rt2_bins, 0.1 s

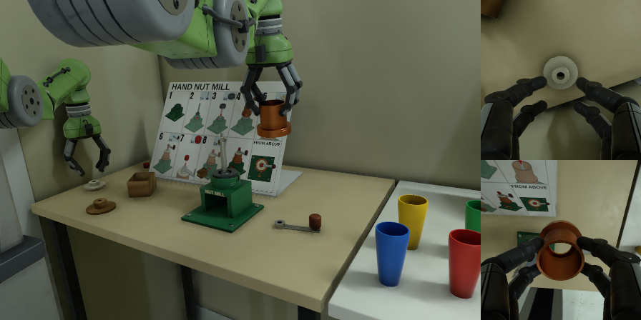R 486 -159 1030, 10 0 -100, -3 -100 0, 40, tips 19 -28 146, 18 27 146, -18 28 146, -18 -29 146. L 454 382 858, 0 0 -100, -85 52 0, 36, tips 18 26 147, 18 -26 147, -18 -26 147, -18 26 147. Base. Camera -251 -428 1160, 86 41 -30, 42 -91 -6

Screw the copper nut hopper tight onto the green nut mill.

0 117 142 134 128 126 141 205 128 128 128 128 128 128 128 128 128 128 128 128 128 128 128 128 128 128 183 128 128 128 128 128 128 128 128 128 128 128 128 128 128 128
